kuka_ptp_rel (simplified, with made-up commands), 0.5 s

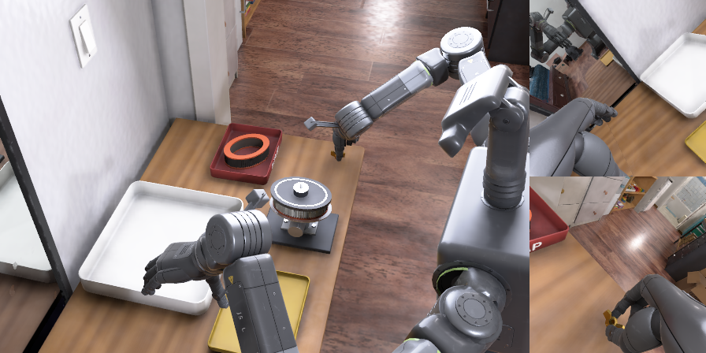R joints 114 65 -124 117 -126 88 -56, 460 -394 36, 0 0 -100, 41 -91 0, 2, tips 15 34 124, 17 58 126, 6 44 67, -10 40 59, -21 39 54. L joints 110 70 -65 111 82 -94 39, 475 333 314, 0 0 -100, -100 0 0, 96, tips 15 12 123, 21 -106 124, 4 -106 125, -13 -107 122, -28 -104 102. Torso joints 184. Base. Camera 94 845 1153, 31 -66 -68, -91 -42 -1

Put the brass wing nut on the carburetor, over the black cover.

R: PTP_REL {A1 3.89, A2 -11.53, A3 8.73, A4 3.14, A5 13.41, A6 12.49, A7 8.58}
R: GRIP(0.0)
R: SET_middle({middle_x 0.1, middle_y 1.2, middle_z -3.0})
R: SET_ring({ring_x -0.4, ring_y 0.9, ring_z -1.2})
R: SET_little({little_x -0.6, little_y 1.4, little_z -2.3})
